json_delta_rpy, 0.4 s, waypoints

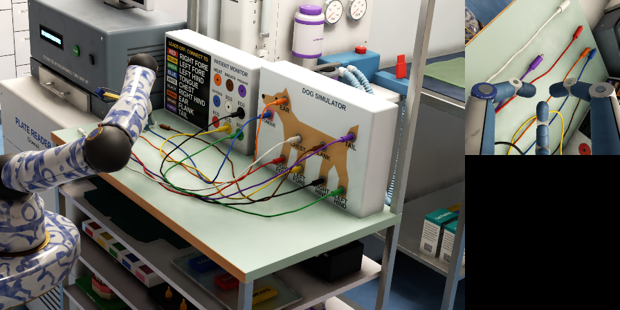R 417 78 71, 16 54 -83, 92 23 32, 22, tips 0 -19 133, 17 9 132, -17 10 133. Base. Camera -543 -1580 842, 57 72 -40, 80 -60 5

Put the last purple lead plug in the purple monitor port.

{"arm": {"position": {"x": -13.5, "y": 31.1, "z": -45.3}, "rotation": {"roll": -3.3, "pitch": 2.7, "yaw": 15.3}, "thumb": {"thumb_x": 0.0, "thumb_y": -0.5, "thumb_z": 0.4}, "index": {"index_x": -0.7, "index_y": 0.4, "index_z": 0.5}, "middle": {"middle_x": 0.1, "middle_y": -0.5, "middle_z": -0.1}}, "base": {"forward": 0.1, "left": 0.0, "turn_left": 0.0}}
